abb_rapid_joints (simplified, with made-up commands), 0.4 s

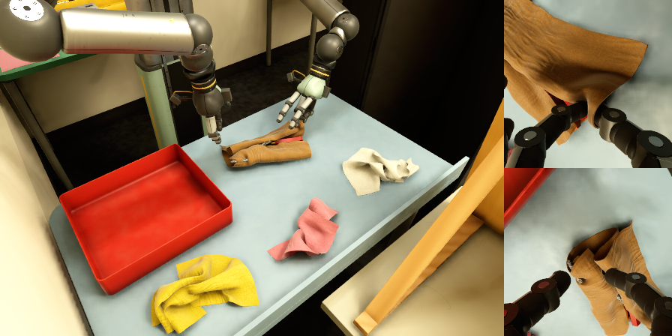R joints 61 34 -102 118 -66 -36 25, 325 -83 124, 4 13 -99, -79 61 5, 31, tips 0 -25 145, 23 101 131, 0 23 147, -23 102 130. L joints -9 32 -9 98 -70 -29 5, 358 188 50, 9 -51 -86, -15 84 -52, 0, tips 0 10 146, 23 -78 145, 0 -6 148, -23 -78 145. Torso joints 915. Base. Camera 974 -440 714, -58 41 -70, 60 80 -2
T_ROB_R: MoveAbsJ [60.6,33.7,-102.2,118.0,-66.0,-36.0,25.1], v10, fine, tool0;
T_ROB_R: g_MoveTo 30.7;
T_ROB_R: Set_thumb [0.0,-25.1,144.9];
T_ROB_R: Set_index [23.0,100.6,131.0];
T_ROB_R: Set_middle [0.0,23.2,146.6];
T_ROB_R: Set_ring [-23.0,101.9,129.9];
T_ROB_L: MoveAbsJ [-9.2,31.5,-8.7,97.6,-70.3,-28.9,5.4], v10, fine, tool0;
T_ROB_L: g_MoveTo 0.0;
T_ROB_L: Set_thumb [0.0,10.0,146.0];
T_ROB_L: Set_index [23.0,-77.7,144.8];
T_ROB_L: Set_middle [0.0,-6.0,148.0];
T_ROB_L: Set_ring [-23.0,-77.7,144.9];
Set_torso [915.2];
Set_base [0.0,0.0,0.0];

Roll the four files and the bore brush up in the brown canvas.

T_ROB_R: MoveAbsJ [59.1,37.7,-100.6,118.2,-60.3,-35.6,32.1], v40, fine, tool0;
T_ROB_R: g_MoveTo 31.3;
T_ROB_R: Set_thumb [0.0,-25.1,145.0];
T_ROB_R: Set_index [23.0,103.6,128.0];
T_ROB_R: Set_middle [0.0,24.0,146.6];
T_ROB_R: Set_ring [-23.0,102.9,128.9];
T_ROB_L: MoveAbsJ [-8.6,32.1,-8.8,97.8,-70.7,-29.8,6.2], v20, fine, tool0;
T_ROB_L: Set_thumb [0.0,-13.5,133.3];
T_ROB_L: Set_index [23.0,-77.6,144.8];
T_ROB_L: Set_middle [0.0,29.3,125.4];
T_ROB_L: Set_ring [-23.0,-78.2,145.0];
Set_base [0.0,0.1,0.0];
